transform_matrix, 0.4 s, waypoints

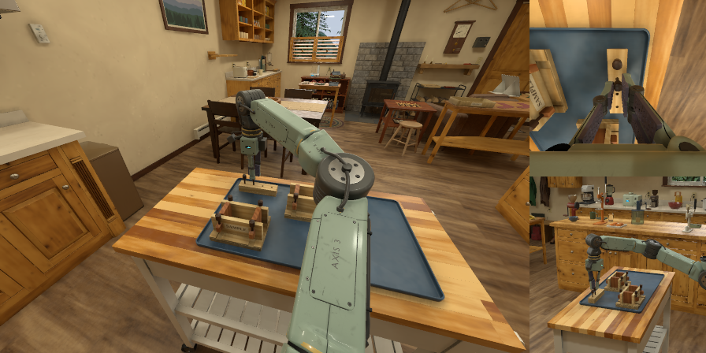R 819 180 997, 0 0 -100, 100 -4 0, 13. Base. Camera 243 18 1370, 82 17 -55, 20 -98 0
matrix: 0.043 0.999 0.003 0.819 0.999 -0.043 0.003 0.180 0.003 0.003 -1.000 0.997; gripper: 0.013
base: 0.000 0.000 0.000

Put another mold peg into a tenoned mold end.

matrix: 0.042 0.999 0.003 0.818 0.999 -0.042 0.002 0.172 0.002 0.003 -1.000 1.047; gripper: 0.008
